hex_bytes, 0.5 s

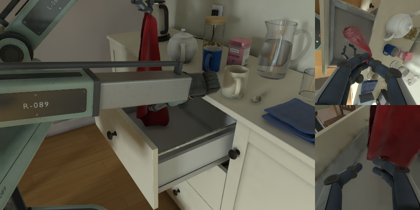R -11 463 808, -69 58 44, 53 0 84, 22, tips 0 -20 145, 12 19 146, -12 19 146. L -33 130 889, 29 94 17, 69 -33 64, 0, tips 0 7 147, 12 -3 148, -12 -4 148. Camera 1225, 0 50 87, 100 0 0

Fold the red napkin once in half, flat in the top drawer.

8C172494E6697FC922D30800800800800800800800800800800800800800800800FFB800800800800800800800800800
